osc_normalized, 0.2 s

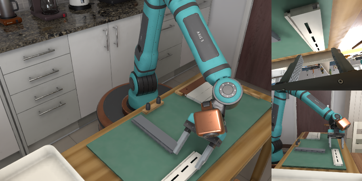R 765 163 811, 57 -51 -64, 67 74 0, 67. Camera 1279 53 1377, -83 -7 -55, -7 100 -1

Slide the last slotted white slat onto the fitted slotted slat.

[0.002, -0.001, -0.023, 0.000, -0.006, -0.001, -0.23]
